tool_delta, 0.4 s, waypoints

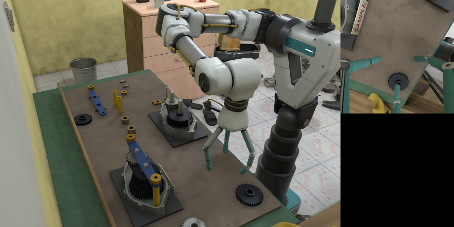R 174 615 625, 0 100 0, 93 0 37, 92, tips 0 -52 199, 45 26 199, -45 26 200. Base. Camera 1563, 1 57 82, 100 -1 0

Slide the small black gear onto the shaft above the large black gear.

R426548543500500509501t500500500i500500500m500500500 B500500500
